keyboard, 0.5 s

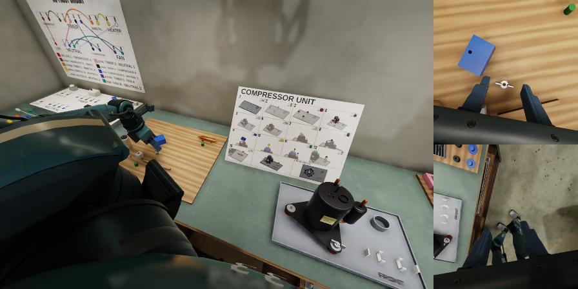R 470 276 -105, -1 100 -1, 12 -1 -99, 48. L -258 493 561, 24 94 24, 70 0 -72, 52. Base. Head 48 41. Camera 554, 0 66 75, 100 0 0

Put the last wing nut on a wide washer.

L> a1 f26 s1
